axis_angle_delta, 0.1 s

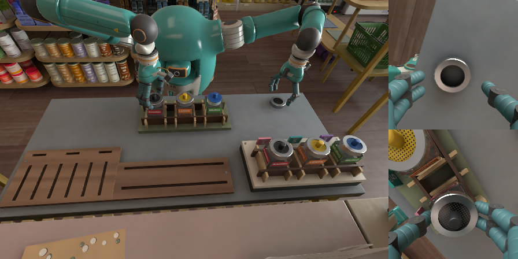R 398 -105 113, 1 -1 -100, 85 -53 1, 53, tips 0 -35 145, 12 36 146, -12 34 147. L 339 405 52, 0 -1 -100, 95 32 0, 79, tips 0 48 146, 12 -47 147, -12 -47 147. Base. Camera 941 -35 595, -63 9 -77, 10 99 4

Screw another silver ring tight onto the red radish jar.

right position: 0.0 0.2 0.1; rotation: 0.00 -0.02 -1.00 27.0; gripper: 3.8; thumb: 0.0 3.3 -1.2; index: 0.0 -2.7 -0.7; middle: 0.0 -2.8 -0.7
left position: 0.0 0.0 0.0; gripper: 7.9; thumb: 0.0 0.0 0.0; middle: 0.0 0.0 0.0
